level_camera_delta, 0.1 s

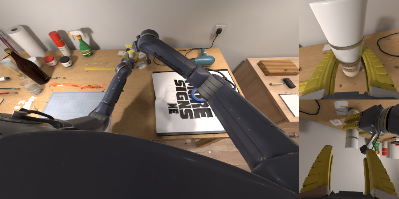R -82 464 666, -33 60 73, -91 0 -42, 88. L -136 613 758, 12 31 94, 99 0 -12, 63. Head 15 59. Camera 709, 0 86 52, 100 0 0

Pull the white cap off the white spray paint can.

R479505511503502501499 L501499498500500500486
